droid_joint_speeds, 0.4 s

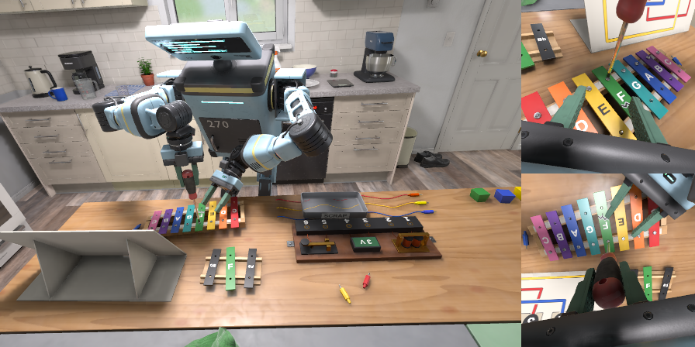R joints 117 12 -83 90 -89 96 -124, 487 2 206, 3 1 -100, -38 92 0, 32. L joints 114 22 -127 133 3 -78 -66, 432 29 73, 76 -36 -54, -42 -91 0, 60. Torso joints 422. Base. Camera 1067 397 637, -81 -23 -53, -24 97 -5

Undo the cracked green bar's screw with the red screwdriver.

[0.03, -0.04, -0.06, -0.04, 0.03, 0.00, 1.98, 1.00, -0.01, 0.00, -0.01, -0.01, -0.01, 0.00, 0.00, 0.45, 0.003, 0.000, 0.000, 0.000]
